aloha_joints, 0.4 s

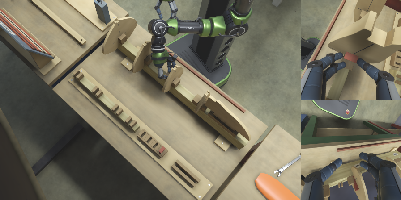R joints -63 -44 130 -33 -80 -37, 227 -71 142, 29 50 -81, -48 81 33, 41, tips 0 -29 145, 12 29 147, -12 29 146. L joints -25 -7 110 -52 -92 -140, 402 218 176, -18 45 -87, 85 51 10, 29, tips 0 23 145, 12 -27 147, -12 -18 145. Torso joints 725. Base. Camera 783 665 1424, -18 -29 -94, -84 54 -1
[-0.433, -0.130, 1.912, -0.909, -1.609, -2.450, 0.23, 0.000, 0.023, 0.145, 0.012, -0.027, 0.147, -0.012, -0.018, 0.145, -1.107, -0.762, 2.263, -0.574, -1.399, -0.653, 0.32, 0.000, -0.029, 0.145, 0.012, 0.029, 0.147, -0.012, 0.029, 0.146, 0.725, 0.000, 0.000, 0.000]

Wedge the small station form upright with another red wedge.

[-0.431, -0.131, 1.912, -0.910, -1.608, -2.451, 0.39, 0.000, 0.038, 0.146, 0.012, -0.029, 0.147, -0.012, -0.028, 0.146, -1.108, -0.761, 2.263, -0.574, -1.401, -0.653, 0.33, 0.000, -0.029, 0.145, 0.012, 0.029, 0.147, -0.012, 0.028, 0.146, 0.725, 0.000, 0.000, 0.000]
